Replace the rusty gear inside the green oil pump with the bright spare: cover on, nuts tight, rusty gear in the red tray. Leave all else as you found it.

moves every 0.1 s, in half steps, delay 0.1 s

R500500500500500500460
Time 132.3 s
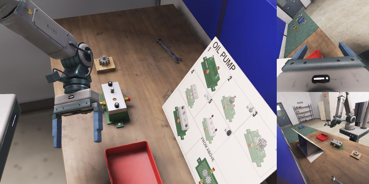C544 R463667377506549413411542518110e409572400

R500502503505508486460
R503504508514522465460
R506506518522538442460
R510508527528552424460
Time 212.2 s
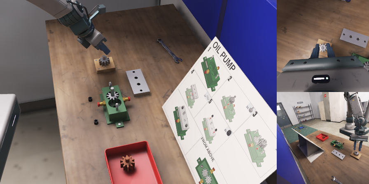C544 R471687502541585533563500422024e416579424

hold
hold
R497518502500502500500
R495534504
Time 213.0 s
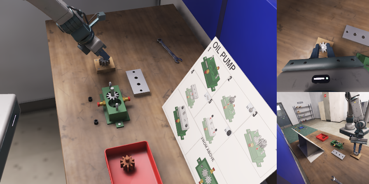C544 R470695502541585532562500422024e417581430

hold
R499498498502500499476
hold
R500500500500500500500
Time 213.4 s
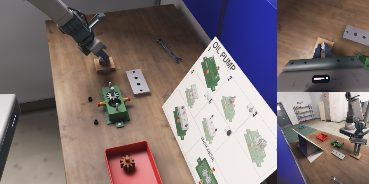C544 R470695502541585533562500422011e416581430

R500500500
hold
hold
R500488500
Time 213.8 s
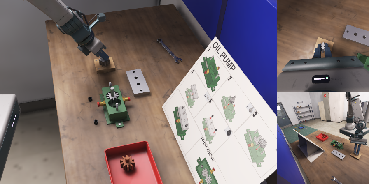C544 R470695502541585533562500422011e416581430

R500474497500502500500
R504446482500504500500
R507428460500508500500
R515428426500512500500
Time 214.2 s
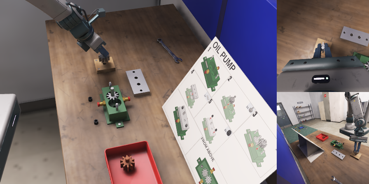C544 R471686499542585531560500420011e414577423

R522440402500514500500
R527458388500516500500
R526470381500518500500
R527482378500518500500
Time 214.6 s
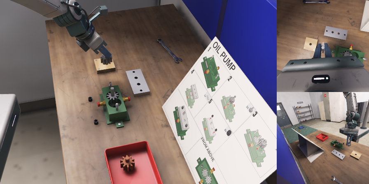C544 R476676477545585527551500414011e404571410

R527488378500516500500
R528498380501516502500
R525504387500516500500
R521514407500516500500
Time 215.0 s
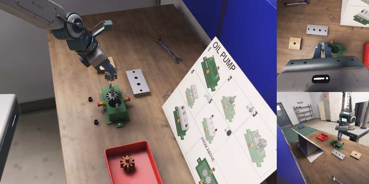C544 R482676453548585522541500409011e399569401

R513522433498512501500
R507532465
R503538488
R500534500
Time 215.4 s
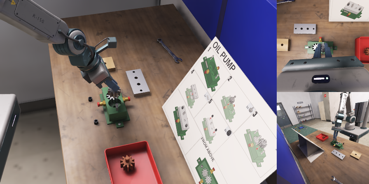C544 R484682444549585519536500407011e401569401

R498526501
R499512498
hold
hold
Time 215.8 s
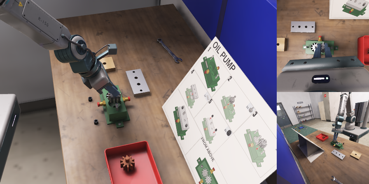C544 R484685444548585519536500407011e403570404

hold
hold
hold
R500498503
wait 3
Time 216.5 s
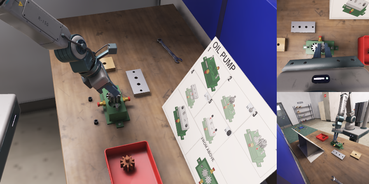C544 R484685444548585519536500407011e403570404

R499512498
R500524500
R498532501500502500500
R498532501
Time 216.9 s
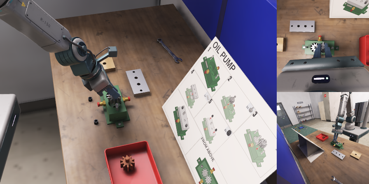C544 R484689444548585518535500406011e405571409

R497530500
R500526500
R498518501
hold
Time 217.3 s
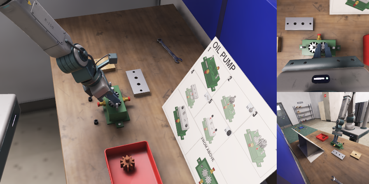C544 R484695444549585518535500406011e405573421

R500500500502500499500
hold
hold
R500500500500500500510
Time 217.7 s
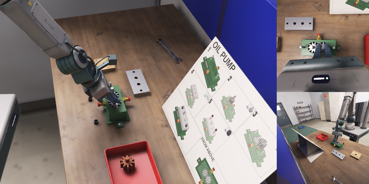C544 R484695444549585518535500406011e405573422

R500500500500500500508
hold
hold
hold
R498492501
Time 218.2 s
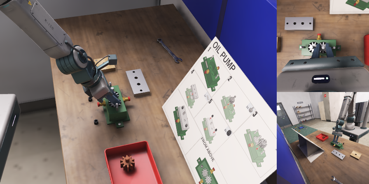C544 R484695444549585518535500406019e405573422

R498480501
R500472500
R502470499
R502470499
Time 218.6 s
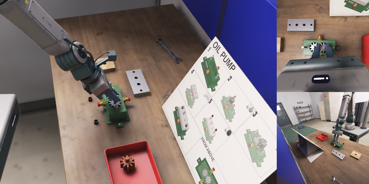C544 R483690444549585518535500406019e404571413

R505470504502508503500
R511474519511526514500
R521482545519548526540
R537492570526574538540
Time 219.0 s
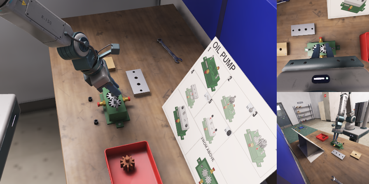C544 R486684448545588516517509402034e407572403

R548502591528592544540
R553514602523604545500
R553528598518608544500
R545544588510610540500
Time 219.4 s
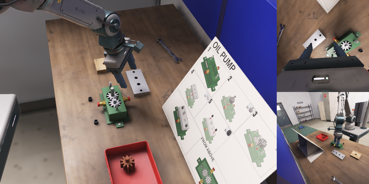C544 R496687467522597508445519418074e427583413

R537554570505606536500
R519550543499592528500
R506536518497570522500
R500518503498538511500
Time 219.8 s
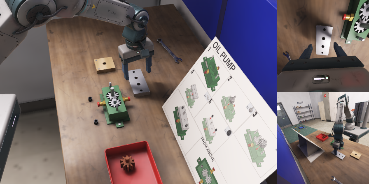C544 R500697477502600500405502469074e439598426

R500506500500514503500
hold
hold
hold
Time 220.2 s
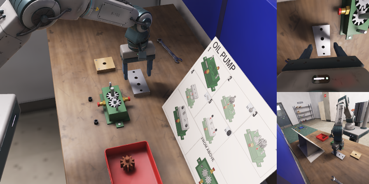C544 R500698477500600500403500475074e440599427

hold
R500500497
hold
hold
R500498500
